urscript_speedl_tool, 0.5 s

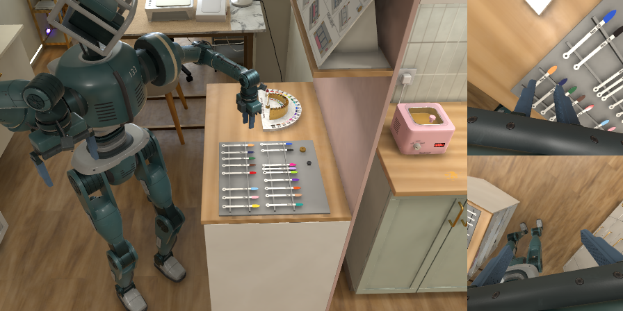R -381 686 707, 0 100 0, -68 0 -73, 110. L 51 1067 1349, 0 100 1, 56 1 -83, 30. Base. Camera 1191, -1 68 73, 100 1 0

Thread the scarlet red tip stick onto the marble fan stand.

speedl(in_tool([0.000, 0.000, 0.000, 0.00, 0.00, 0.00]), a=5) # right
rq_move(0) # right
speedl(in_tool([-0.154, 0.124, 0.030, 0.00, 0.01, 0.60]), a=5) # left
rq_move(186) # left
set_base([0.000, 0.000, 0.000])
